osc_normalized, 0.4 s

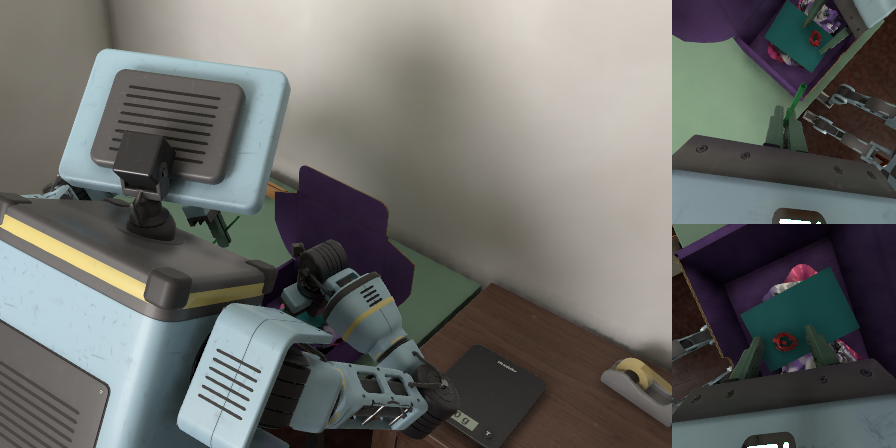R 442 -52 62, 13 35 -93, 95 -32 1, 58. L 428 130 194, 12 -32 -94, -94 -34 0, 4. Base. Camera -415 -618 1000, 72 41 -56, 52 -85 5

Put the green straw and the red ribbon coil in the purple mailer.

[-0.003, -0.054, 0.374, 0.076, -0.030, -0.052, -0.30, 0.000, 0.000, 0.000, 0.000, 0.000, 0.000, 0.87, 0.000, 0.000, 0.000]
